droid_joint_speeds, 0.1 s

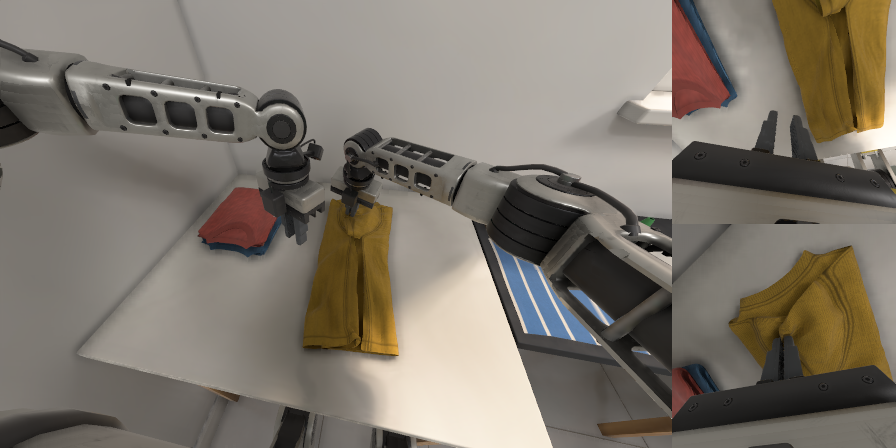R joints 80 -4 -88 48 -106 73 -109, 580 50 36, 22 10 -97, -28 -95 -16, 4. L joints 107 38 -108 111 102 -81 39, 397 139 122, -4 2 -100, -49 -87 0, 20. Torso joints 302. Base. Camera 120 14 438, 70 12 -70, 17 -99 0

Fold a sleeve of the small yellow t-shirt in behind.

[-0.01, 0.01, -0.01, 0.03, -0.01, -0.01, 0.03, 0.94, 0.00, 0.00, 0.00, 0.00, 0.00, 0.00, 0.00, 0.82, 0.000, 0.000, 0.000, 0.00]
